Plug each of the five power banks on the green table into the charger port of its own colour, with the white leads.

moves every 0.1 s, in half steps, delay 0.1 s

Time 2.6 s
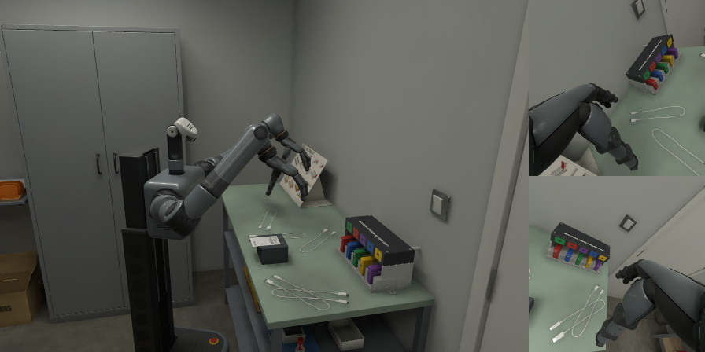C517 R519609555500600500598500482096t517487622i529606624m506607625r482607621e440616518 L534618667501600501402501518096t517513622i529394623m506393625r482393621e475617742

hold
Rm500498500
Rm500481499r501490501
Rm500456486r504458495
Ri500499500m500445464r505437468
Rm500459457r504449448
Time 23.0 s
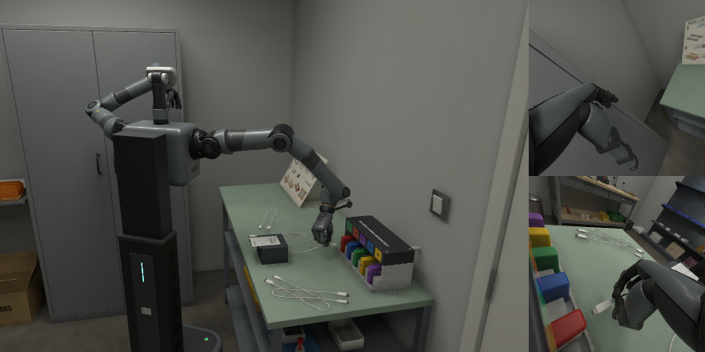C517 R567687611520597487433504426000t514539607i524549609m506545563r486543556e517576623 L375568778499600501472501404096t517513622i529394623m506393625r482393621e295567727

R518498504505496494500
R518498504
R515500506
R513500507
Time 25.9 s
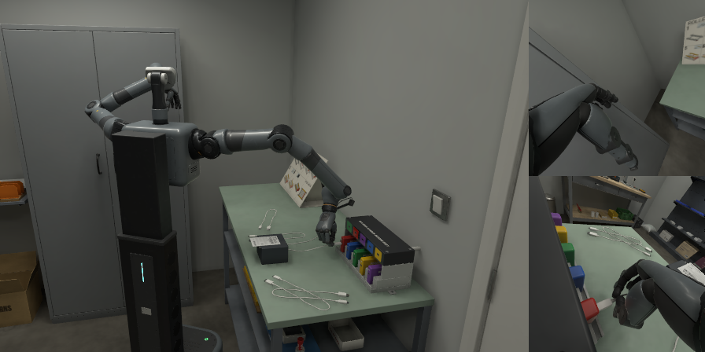C517 R572687612523597491441507420000t514542606i524550610m506545563r486543556e518576623 L374568778500600501472501404096t517513622i529394623m506393625r482393621e295567727

R518500504502486498500
R519502506502490498500
R523500509t506512493
R525500511
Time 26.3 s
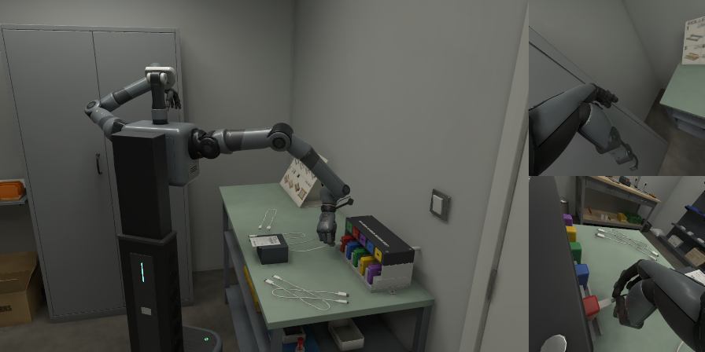C517 R572687612524597493447507416000t514542606i524551610m506545563r486543556e517576623 L374568778500600501472501404096t517513622i529394623m506393625r482393621e295567727

R525500511
R521500510500498498500t506508495i499484488r500500501
R515500506t506505497i499487490m500500501r500499501
R510498503t506502499i499489493m500500502r500499502
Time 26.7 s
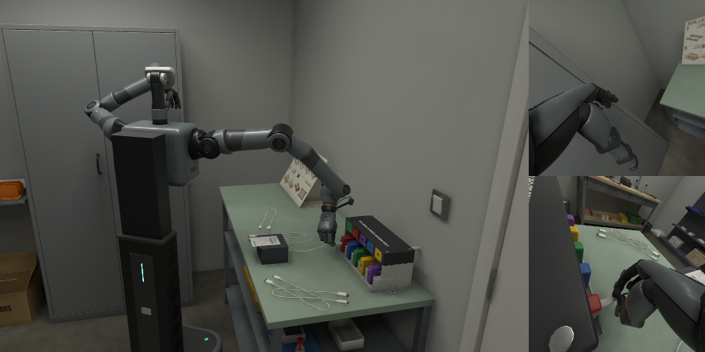C517 R573687613524597493447507415000t512544605i524551610m506545563r486543557e517576623 L374568778500600501472501404096t517513622i529394623m506393625r482393621e295567727

R502498498t505499501i499492495m500499504r500499503
R498498498m500499505r500499504
R498498498
hold
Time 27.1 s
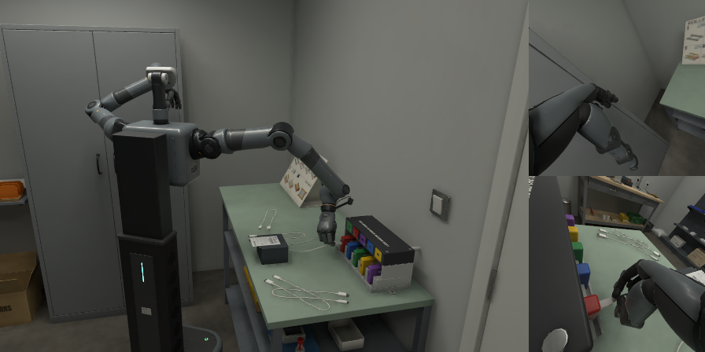C517 R573687612525597493448508415000t513543606i524550611m506544568r487541561e517574623 L375568778499600501472501404096t517513622i529394623m506393625r482393621e295567727

Rm500500502r500499502
R500500498 L500500500
Rt505501500 L502500500
Rt504497500i500499496m500500502r500500502
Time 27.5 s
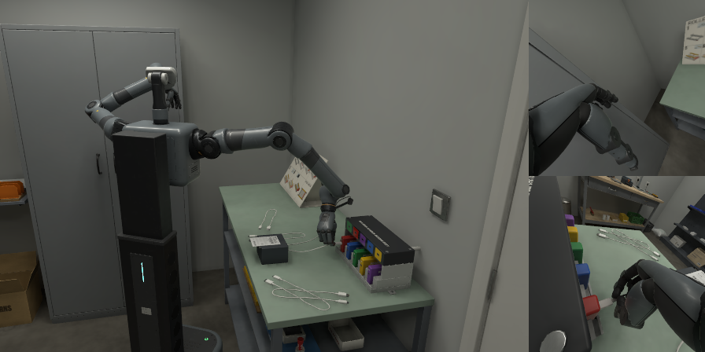C517 R573687612525597494448508415000t513542606i524549610m506544570r487540562e517574623 L375568778500600501472501404096t517513622i529394623m506393625r482393621e295567727

Rt503490503i501509498m500500503r500500503
Rt503486503i501515499m500500504r500500504
R502498502t502486503i501514500m500500503 L498500500
Rt503492500
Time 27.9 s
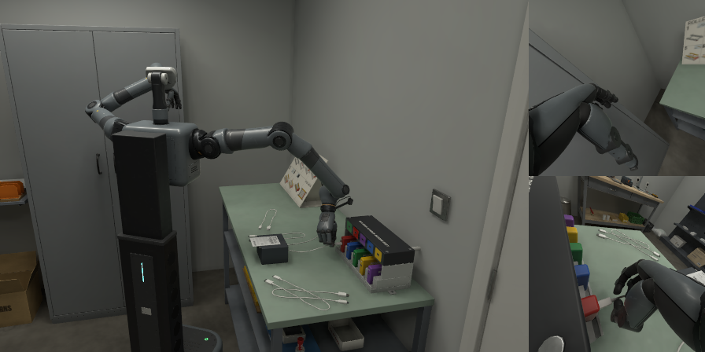C517 R573687612525597493448508415007t516530608i525562609m506544574r487540566e517574623 L375568778500600501472501404096t517513622i529394623m506393625r482393621e295567727

Rt502497499
hold
R498498500
R490486499
R482472496
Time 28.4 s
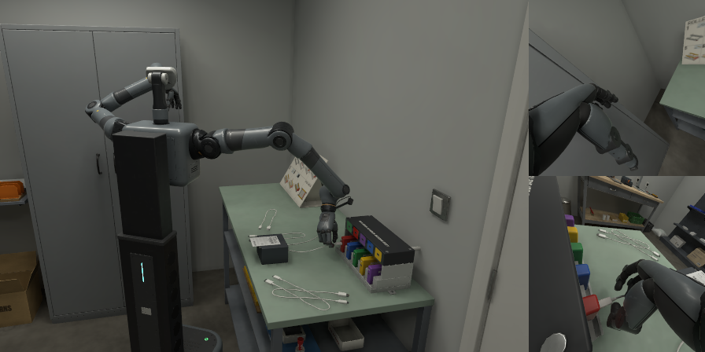C517 R572686612525597494447508415011t517527608i526565609m506544575r487540567e517573623 L375568778499600501472501404096t517513622i529394623m506393625r482393621e295567727

R469460493
R451458489
R431470484e477442491
R419488483
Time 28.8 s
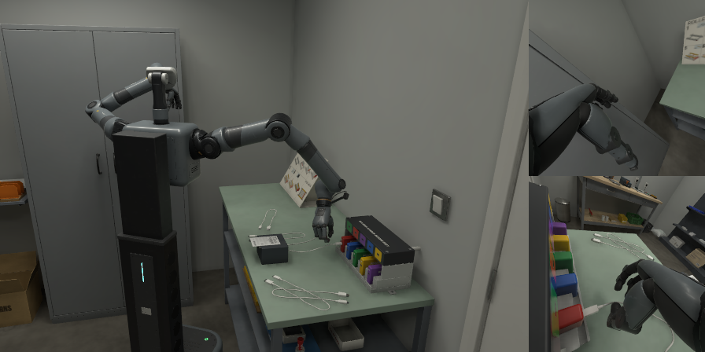C517 R564678610525596493448508415011t517527608i526565609m506544575r487540567e513560621 L375568778499600501472501404096t517513622i529394623m506393625r482393621e295567727

R429498486
R447500486
R472500495
hold
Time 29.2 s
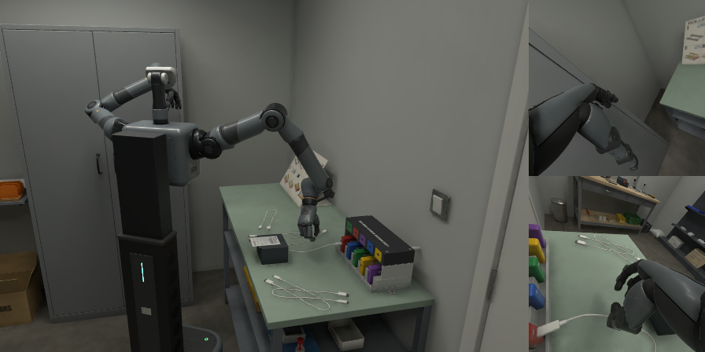C517 R550678607525597494448508415011t517527608i526566609m506544575r487540567e510555621 L375568778499600501472501404096t517513622i529394623m506393625r482393621e295567727

hold
hold
B500500501
B500500508
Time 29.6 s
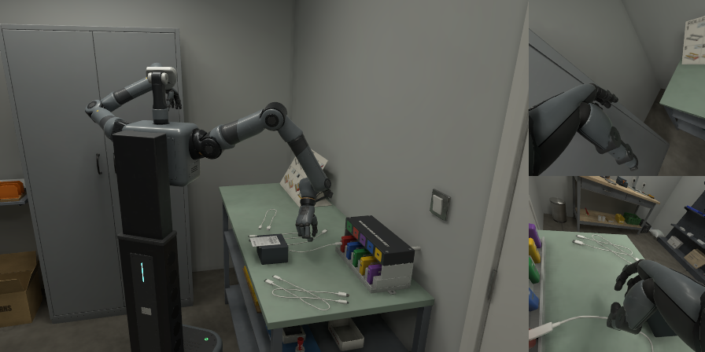C517 R550678607525597493447508415011t517527608i526566609m506544575r487540567e510555621 L375568778499600501472501404096t517513622i529394623m506393625r482393621e295567727

B500500522
R500500502 L498500500 B500500539
L496500502 B500500553
R498498504 L494500501 B500500562
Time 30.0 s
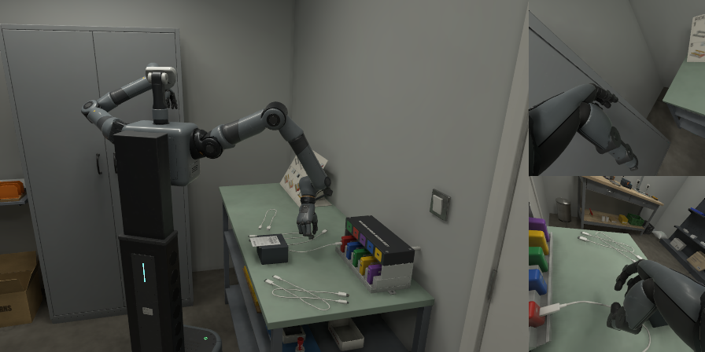C517 R552678620525597496454508412011t517527608i526566609m506544575r487540567e511555633 L365568776499600501480501402096t517513622i529394623m506393625r482393621e286567717

L494500501 B500500568
R500500502 B500500572
B500500573
B500500569
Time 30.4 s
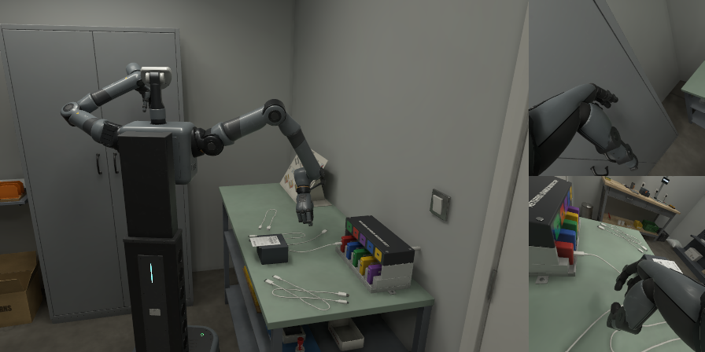C517 R552678654526597501473508404011t517527608i526566609m506544575r487540567e509555658 L336568769499600501500501400096t517513622i529394623m506393625r482393621e272567694

B500500561
B500500550
R500500498 B500500537
R502500496 L504500498 B500500522
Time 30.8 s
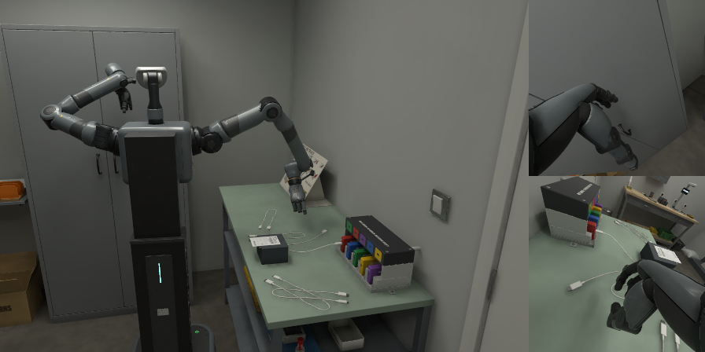C517 R547678682525597505490508401011t517527608i526566609m506544575r487540567e505555677 L314568757499600501517501402096t517513622i529394623m506393625r482393621e265567674

B499500507
R502500496 L506500501 B491500500
B479500498
B466500499
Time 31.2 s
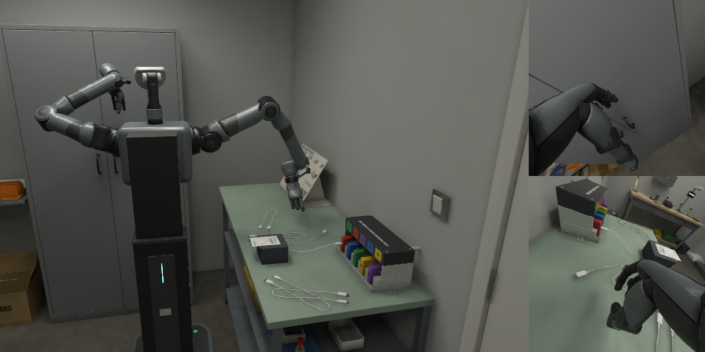C517 R547678684525597505493507401011t517527608i526566609m506544575r487540567e505555674 L312569754499600500520500402096t517513622i529394623m506393625r482393621e265567669

B456500499
B447500500
B440500500
B436500500
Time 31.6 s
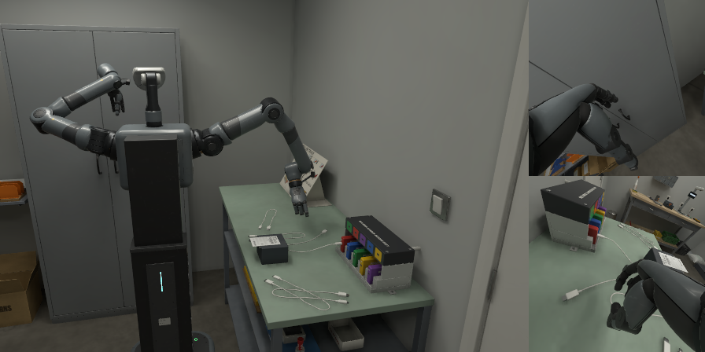C517 R550678666525597506492508401011t517527608i526566609m506544575r487540567e508555659 L316568737499600500520500402096t517513622i529394623m506393625r482393621e268567655

B437500500
B440500500
B445500500
B452500499
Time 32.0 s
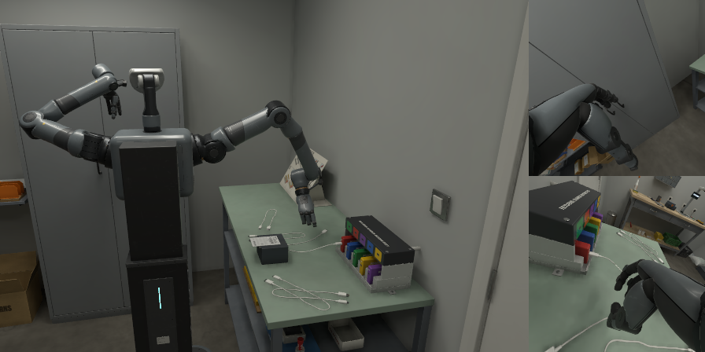C517 R556678636525597506492508401011t517527608i526566609m506544575r487540567e515555627 L322568706499600501520501402096t517513622i529394623m506393625r482393621e275567622

B462500499
B475500500
B488500500
B497500495
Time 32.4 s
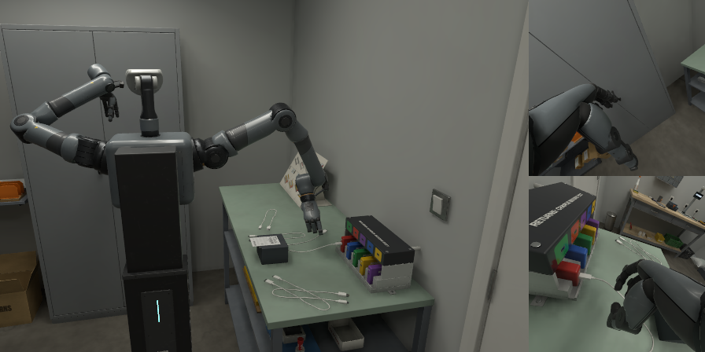C517 R559678622525597506492508401011t517527608i526566609m506544575r487540567e517555616 L325567692499600501520501402096t517513622i529394623m506393625r482393621e277567611

B501500484
B501500468
R502502496 L504498498 B500500452
R505502490 B500500440
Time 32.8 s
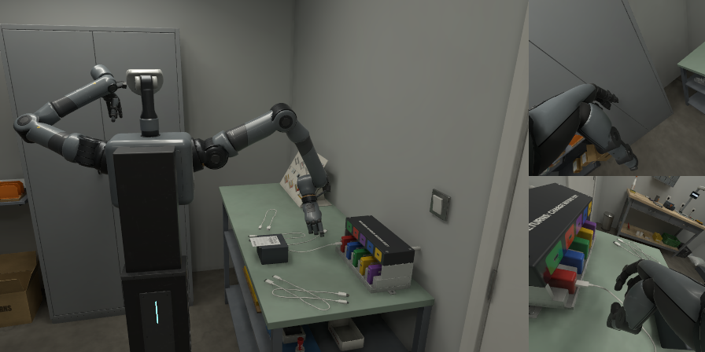C517 R560677616526597504488508401011t517527608i526566609m506544575r487540567e518555610 L329569697499600500515500401096t517513622i529394623m506393625r482393621e279567616

L507496495 B500500433
B500500428
R498500502 L500502504 B500500427
B500500428
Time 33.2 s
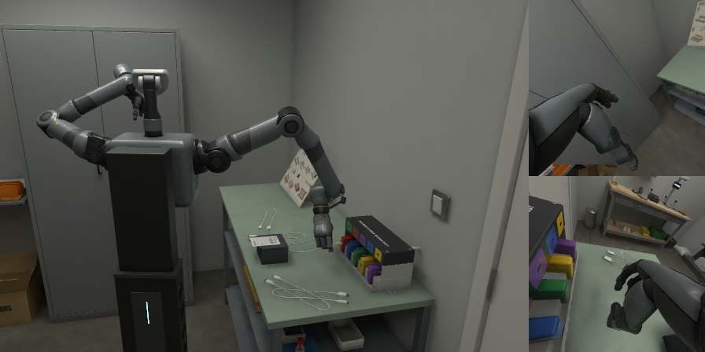C517 R566678579526597499467508406011t517527608i526566609m506544575r487540567e523555581 L359568709499600501493501400096t517513622i529394623m506393625r482393621e293567646

B500500432
B500500441
L500498498 B500500452
B500500466
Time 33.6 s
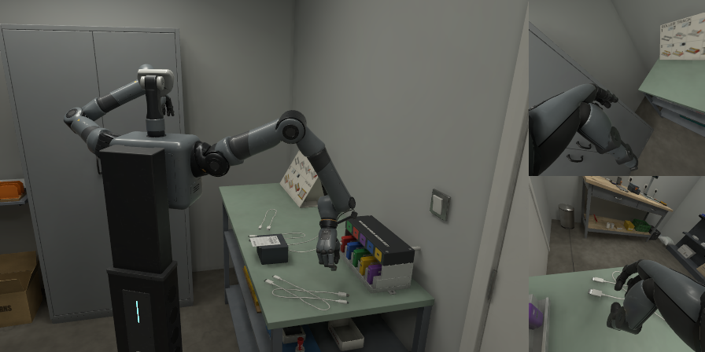C517 R563678547525597494449508414011t517527608i526566609m506544575r487540567e522555559 L385568715499600501474501403096t517513622i529394623m506393625r482393621e307567664

R500498504 L494500503 B500500480
hold
R500498504 L494500501
hold
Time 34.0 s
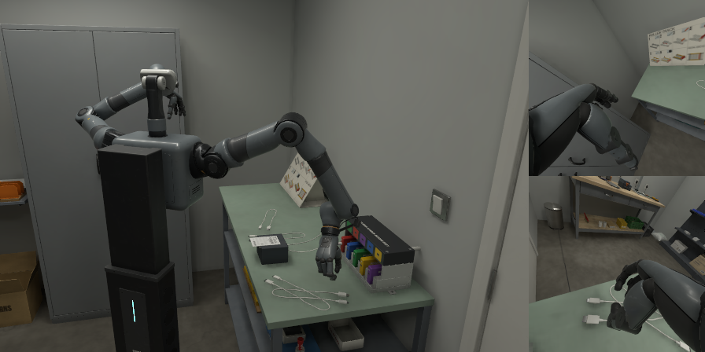C517 R562678539525597493445508417011t517527608i526566609m506544575r487540567e522555554 L392568716499600501469501405096t517513622i529394623m506393625r482393621e311567667

hold
R500500500
hold
hold
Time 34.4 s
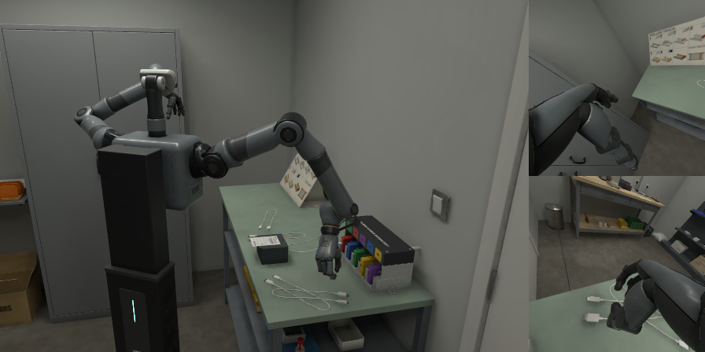C517 R562678540525597493445508417011t517527608i526566609m506544575r487540567e522555554 L392568716499600501469501405096t517513622i529394623m506393625r482393621e310567667

hold
R502494522500484500500
R507490547500466498500
R510484572500450498500
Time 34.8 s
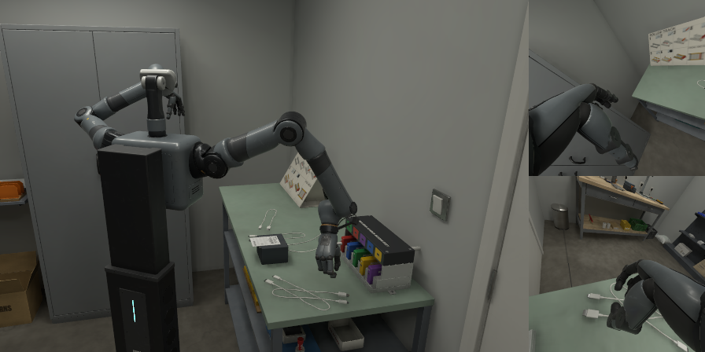C517 R562677545526597496456508411011t517527608i526566609m506544575r487540567e521553555 L392568715499600501469501405096t517513622i529394623m506393625r482393621e310567667

R512480588500440498500
R513478598500434498500
R515478598502432498500
R515478600502430498500
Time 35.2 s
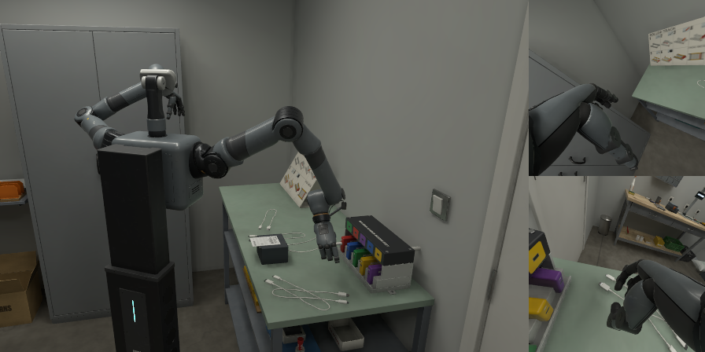C517 R565672565525596510502509400011t517527608i526566609m506544575r487540567e519550556 L392568716499600501469501405096t517513622i529394623m506393625r482393621e310567667

R513478600502430498500
R507482597502430498500
R501486597502430498500
R494490594502432500500
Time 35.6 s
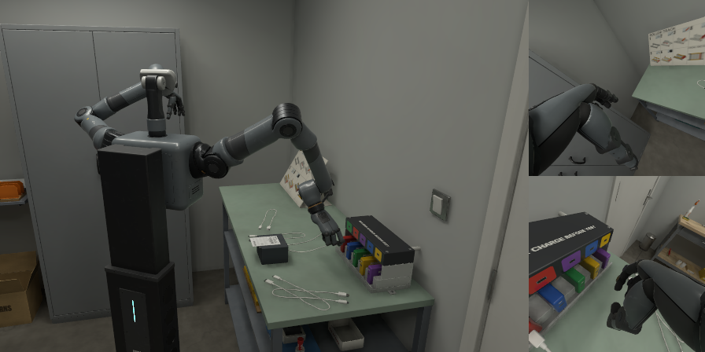C517 R566668587518596523552510415011t517527608i526566609m506544575r487540567e518548556 L392568716499600501469501405096t517513622i529394623m506393625r482393621e310567667

R486492593502432500500
R476498592502430500500
R466504589504430500500
R454508586504432500500
